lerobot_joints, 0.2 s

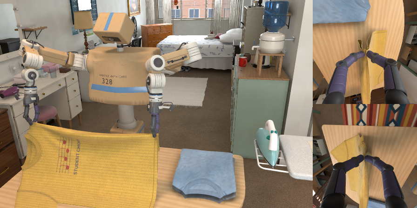R joints 123 37 -120 94 -71 14 -34, 474 -315 255, 21 0 -98, -98 0 -21, 0, tips 0 -10 144, 0 7 144. L joints 122 37 -118 93 -73 14 -35, 476 315 255, 21 0 -98, 98 0 21, 2, tips 0 11 144, 0 -8 144. Torso joints 535. Base. Camera 1523 600 831, -90 -24 -37, -24 97 -3
{"right_j1.pos": 123.1, "right_j2.pos": 36.9, "right_j3.pos": -119.7, "right_j4.pos": 94.3, "right_j5.pos": -71.3, "right_j6.pos": 14.2, "right_j7.pos": -34.0, "right_grip.pos": 0, "right_thumb_x.pos": 0.0, "right_thumb_y.pos": -9.6, "right_thumb_z.pos": 143.7, "right_index_x.pos": 0.0, "right_index_y.pos": 6.8, "right_index_z.pos": 143.5, "left_j1.pos": 122.0, "left_j2.pos": 36.8, "left_j3.pos": -118.1, "left_j4.pos": 93.1, "left_j5.pos": -72.7, "left_j6.pos": 13.9, "left_j7.pos": -35.4, "left_grip.pos": 1, "left_thumb_x.pos": 0.0, "left_thumb_y.pos": 10.7, "left_thumb_z.pos": 144.3, "left_index_x.pos": 0.0, "left_index_y.pos": -7.6, "left_index_z.pos": 143.7, "t1.pos": 534.6, "forward.pos": 0.0, "left.pos": 0.0, "turn_left.pos": 0.0}

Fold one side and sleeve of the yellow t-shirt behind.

{"right_j1.pos": 123.3, "right_j2.pos": 39.7, "right_j3.pos": -118.7, "right_j4.pos": 100.8, "right_j5.pos": -71.9, "right_j6.pos": 12.2, "right_j7.pos": -30.6, "right_grip.pos": 0, "right_thumb_x.pos": 0.0, "right_thumb_y.pos": 13.2, "right_thumb_z.pos": 130.6, "right_index_x.pos": 0.0, "right_index_y.pos": -25.0, "right_index_z.pos": 122.6, "left_j1.pos": 122.3, "left_j2.pos": 40.0, "left_j3.pos": -117.2, "left_j4.pos": 100.0, "left_j5.pos": -73.3, "left_j6.pos": 11.8, "left_j7.pos": -31.9, "left_grip.pos": 0, "left_thumb_x.pos": 0.0, "left_thumb_y.pos": -13.4, "left_thumb_z.pos": 130.3, "left_index_x.pos": 0.0, "left_index_y.pos": 24.7, "left_index_z.pos": 122.8, "t1.pos": 534.6, "forward.pos": 0.2, "left.pos": -0.1, "turn_left.pos": 0.0}
